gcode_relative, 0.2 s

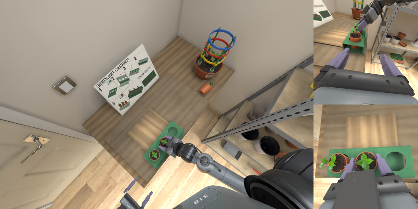R 265 -106 105, 53 31 -79, 50 -86 0, 61. L 117 104 122, 36 -89 -28, -93 -38 1, 94. Base. Head -28 69. Camera 210 -26 959, 32 -17 -93, -46 -89 0

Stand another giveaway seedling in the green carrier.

T1 G91 G1 X0.4 Y0.4 Z-6.4 A0.0 B0.0 C0.0 S57.4
